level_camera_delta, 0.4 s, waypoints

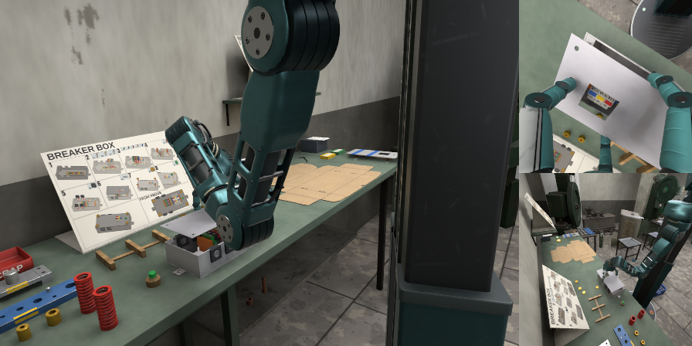R -108 328 862, 11 98 14, -63 18 -76, 126, tips 0 -59 156, 66 38 152, -68 39 152. Base. Camera 433, -1 27 96, 100 6 0

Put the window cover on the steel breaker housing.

R509521492500500500485i474485503m526485504 B500500500
